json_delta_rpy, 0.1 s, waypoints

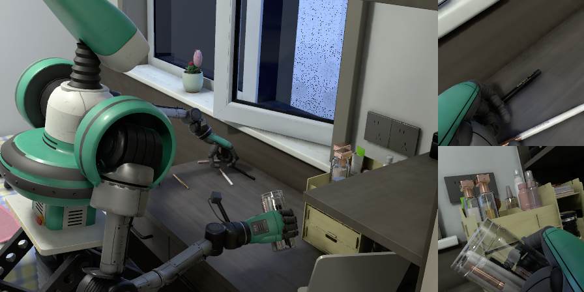R 501 -187 94, 86 32 -39, 49 -71 51, 28, tips 15 21 123, 21 68 124, 3 59 124, -12 64 121, -27 78 109. L 659 297 19, -8 -26 -96, -96 29 1, 13, tips 18 -28 107, 18 -66 108, 6 -44 74, -10 -40 66, -21 -39 59. Base. Camera -364 -1079 781, 55 75 -37, 82 -58 3

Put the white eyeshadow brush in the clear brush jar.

{"right": {"position": {"x": -0.3, "y": -0.2, "z": 0.1}, "rotation": {"roll": 0.4, "pitch": 0.0, "yaw": 0.1}, "grip": 0.13, "thumb": {"thumb_x": 0.8, "thumb_y": 28.0, "thumb_z": -6.0}, "index": {"index_x": 0.2, "index_y": -15.5, "index_z": -4.2}, "middle": {"middle_x": 1.4, "middle_y": -10.8, "middle_z": -5.7}, "ring": {"ring_x": 1.0, "ring_y": -4.8, "ring_z": -1.2}, "little": {"little_x": 0.0, "little_y": -1.4, "little_z": 0.1}}, "left": {"position": {"x": 0.0, "y": 0.0, "z": -2.0}, "rotation": {"roll": 0.3, "pitch": -0.2, "yaw": -0.1}, "grip": 0.14, "thumb": {"thumb_x": 0.0, "thumb_y": -0.1, "thumb_z": 0.0}, "index": {"index_x": 0.0, "index_y": 0.1, "index_z": -0.1}, "middle": {"middle_x": -0.1, "middle_y": -0.2, "middle_z": -0.2}, "ring": {"ring_x": -0.1, "ring_y": -0.1, "ring_z": -0.4}, "little": {"little_x": 0.2, "little_y": 0.0, "little_z": 0.0}}, "base": {"forward": 0.2, "left": 0.2, "turn_left": 0.0}}
